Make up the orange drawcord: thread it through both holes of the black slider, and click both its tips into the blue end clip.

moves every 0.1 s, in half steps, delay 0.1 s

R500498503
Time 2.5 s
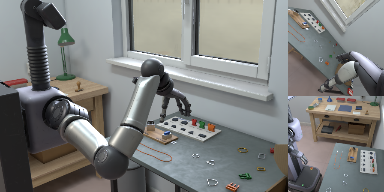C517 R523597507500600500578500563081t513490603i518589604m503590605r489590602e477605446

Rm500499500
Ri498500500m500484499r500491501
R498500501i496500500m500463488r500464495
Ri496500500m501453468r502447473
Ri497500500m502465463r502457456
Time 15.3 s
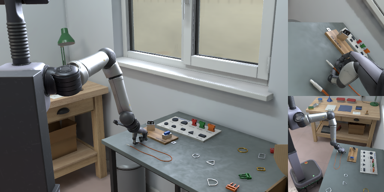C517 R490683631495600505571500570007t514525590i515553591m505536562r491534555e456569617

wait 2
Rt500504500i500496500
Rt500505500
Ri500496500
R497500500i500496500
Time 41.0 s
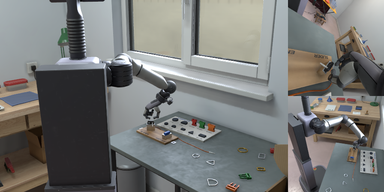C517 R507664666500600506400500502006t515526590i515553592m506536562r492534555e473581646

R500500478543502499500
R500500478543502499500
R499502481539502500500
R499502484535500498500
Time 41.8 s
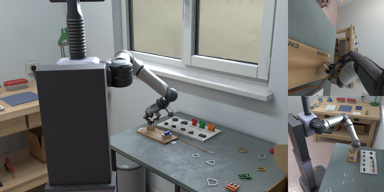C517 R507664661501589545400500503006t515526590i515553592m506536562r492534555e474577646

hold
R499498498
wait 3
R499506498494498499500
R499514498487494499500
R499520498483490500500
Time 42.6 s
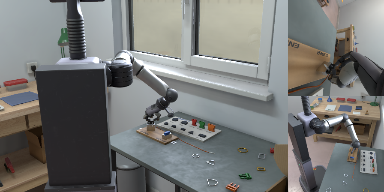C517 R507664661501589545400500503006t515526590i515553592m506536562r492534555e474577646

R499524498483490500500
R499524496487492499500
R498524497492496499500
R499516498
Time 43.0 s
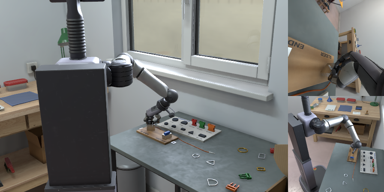C517 R507668661499593536400500498006t515526590i515553592m506536562r492534555e474581646

hold
hold
hold
Rt500504500i501496500
Rt500505500i501495500
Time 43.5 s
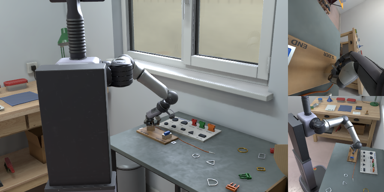C517 R508671661499594535400500497006t515526590i515553592m506536562r492534555e474582646

Ri501495500
Rt500503500i500495500
Rt500502500i500495500
Rt500502500i501495499
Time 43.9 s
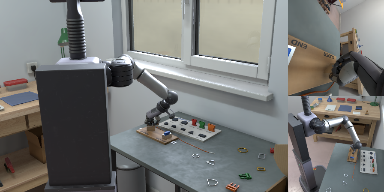C517 R508671661499594535400500497000t515531590i516547592m506536562r492534555e474582646

Rt500499500i500499499
Rt501502498i501497497m500500498r500500499
Rm500500497r500500497
Rt500503498
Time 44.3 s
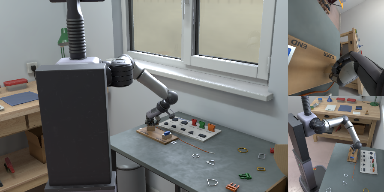C517 R508671661499594535400500497000t515531590i516545591m506536561r492534555e474582646

Rt500505498i500496499m500500497
Rm500500497r500500498
Rr500500498
Rm500500497r500500498
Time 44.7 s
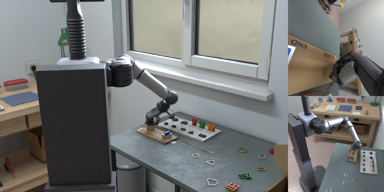C517 R508671661499594535400500497000t515532590i516545592m506536558r492534552e474582646

Ri501496497r500500498
hold
R497498492m500500498r500501498
R496498481
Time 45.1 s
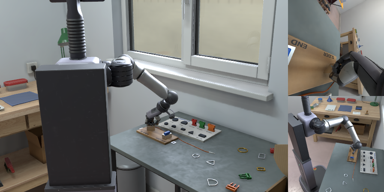C517 R508671661499594535400500497000t514532590i516544592m506536555r492534550e474582646

R495498465498500501500
R493500451494502499500m500501499r500501499
R488502445486506500500
R483504444476510500500e477508499
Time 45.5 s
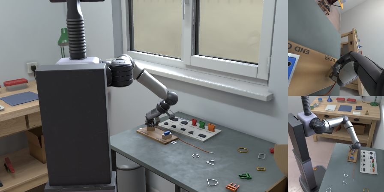C517 R507671656499594534400500498000t515532590i516545592m506537554r492535548e474582646

R479506446466514500500
R476508448460516501500
R476508451458516503500
R476508451459516504500
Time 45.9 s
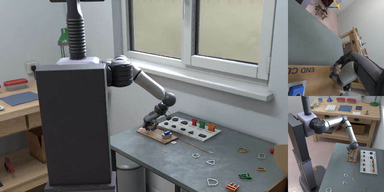C517 R504672646501599517400500505000t515532590i516545592m506537553r492536548e470583646

R476508451459516504500
R476510451459518504500
R477514453460518506500
R480522458461516507500
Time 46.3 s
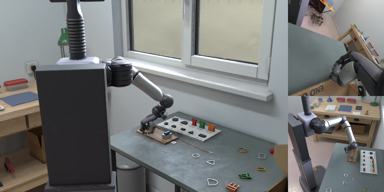C517 R500674637499600493401500514000t515532590i516545592m506537553r492536548e467585645

R484528467467514506500
R490530478475510506500
R494530487485506503500
R495528493
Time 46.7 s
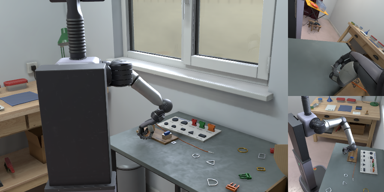C517 R497678631494596473403500523000t515532590i516545592m506537553r492536548e468589645

R498522497
hold
hold
hold
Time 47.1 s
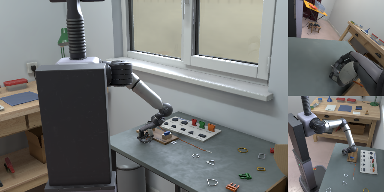C517 R497682630493595470403500524000t515532590i516545592m506537553r492536548e470592644

hold
hold
hold
hold
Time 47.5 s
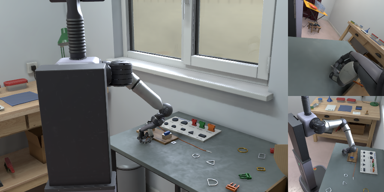C517 R497682630493595470403500524000t515532590i516544592m506537553r492536548e470592644

hold
hold
hold
hold
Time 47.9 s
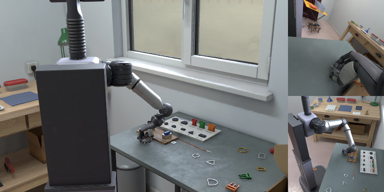C517 R497682630493595470403500524000t515532590i516544592m506537553r492536548e470592644

hold
hold
hold
hold
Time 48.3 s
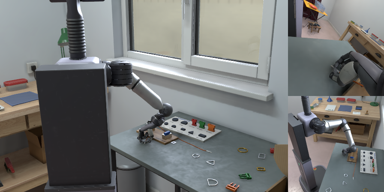C517 R497682630493595470403500524000t515532590i516544592m506537553r492536548e470592644

Rt501502499i500498499
Rt501500500i500499500
Rt500498500i500502500
Rt500497500i500503500
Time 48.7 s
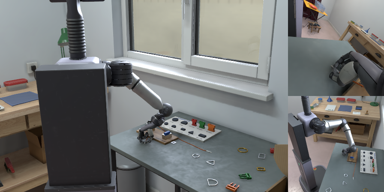C517 R497682630493595470403500524000t515531590i516545592m506537553r492536548e470592644

Rt500496500i500504500
Rt500494500i499508500m500499504r500499503
Rt500496500m500499506r500498505
Rm500499506r500498505
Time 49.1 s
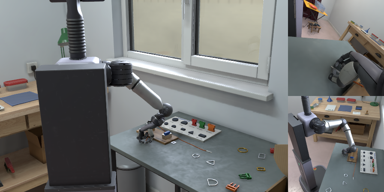C517 R497682630493595470403500524005t515526590i515551592m506537555r492535549e470592644

Rm499500505r500499505
Rr500500503
R501488502
R507468503500496500500m500500501
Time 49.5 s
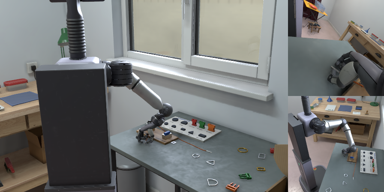C517 R497682630493595470403500524008t515525590i515554592m505536561r492533554e470592644

R522448500503488500500
R542434487506476498500
R566434476509466499500
R585442465509458499500
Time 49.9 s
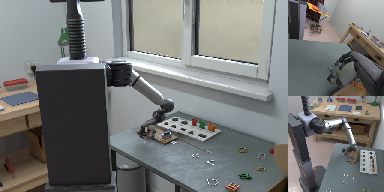C517 R500675630495596471402500518008t515525590i515554592m505536562r492534555e469589645

R599460460510456500500
R610478455510454500500e560524495
R615490451510454500500e571534490
R619496451510454500500e575536485
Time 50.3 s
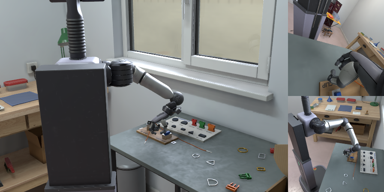C517 R517668624501597477400500493008t515525590i515554592m505536562r492534555e477589645

R619498451511454502500
R619498451511454502500
R619498451509454503500
R619498451509454503500
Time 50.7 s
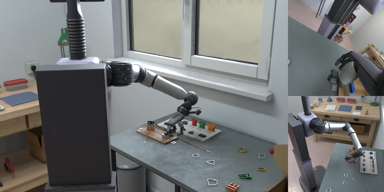C517 R537668616505599484406500467008t515525590i515554592m505536562r492534555e490594642

R616506453509454503500
R610518455509456503500
R593528462508460504500
R571532470508468504500
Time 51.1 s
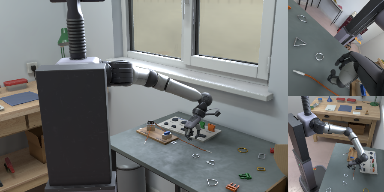C517 R560670607506600492420500440008t515525590i515554592m505536562r492534555e508600633

R547526480504478502500
hold
hold
hold
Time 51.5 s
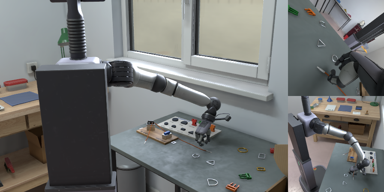C517 R568674604505600495428500431008t515525590i515554592m505536562r492534555e513603629

hold
hold
R500498500
hold
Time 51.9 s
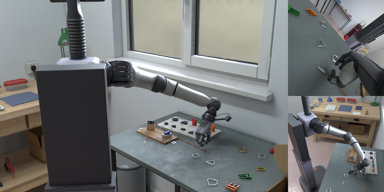C517 R568674604505600495428500431008t515525590i515554592m505536562r492534555e512603629

hold
hold
hold
R498510501500494500500
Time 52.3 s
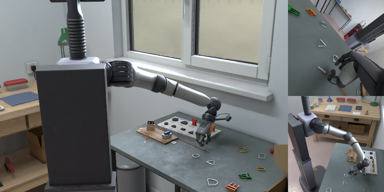C517 R568674604505600495428500431008t515525590i515554592m505536562r492534555e513603629

R501520504502488499500
R503530505502484499500
R505532507502482499500
R504530502500486500500
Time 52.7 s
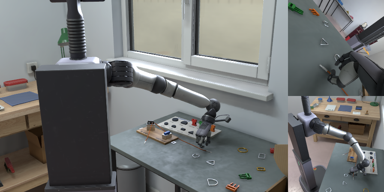C517 R568677605505600495432500427008t515525590i515554592m505536562r492534555e512604628

R501524502
R500520500500496500500
R500518500
hold
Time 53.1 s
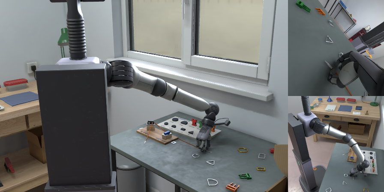C517 R569681606506600496436500423008t515525590i515554592m505536562r492534555e513607626

hold
hold
Rt500504501i500497501
Ri500496501
